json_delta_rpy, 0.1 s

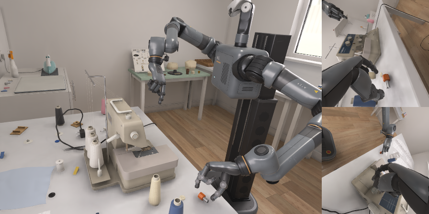R 517 145 1000, 41 -12 -91, -42 86 -30, 0, tips 35 77 95, 30 110 121, 6 40 65, -13 38 60. L 354 534 788, 55 34 -77, -68 72 -17, 31, tips 17 -14 124, 26 -78 125, 6 -44 75, -13 -40 67. Base. Camera 605 1051 1312, -14 -91 -38, -99 12 6

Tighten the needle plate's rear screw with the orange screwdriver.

{}
